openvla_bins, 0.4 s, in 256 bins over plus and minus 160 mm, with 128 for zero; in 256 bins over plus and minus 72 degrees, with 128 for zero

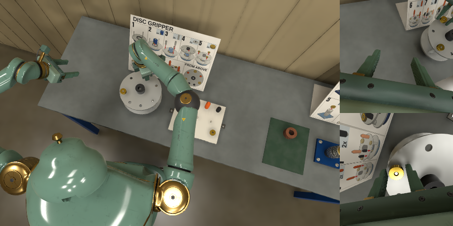R -116 -186 1110, 0 28 96, 33 91 -27, 38. L -423 -191 986, 46 -22 86, 69 70 -19, 66. Base. Camera 2007, 1 -28 -96

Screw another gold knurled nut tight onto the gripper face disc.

128 128 128 128 104 47 89 128 128 128 128 128 128 152 128 128 128
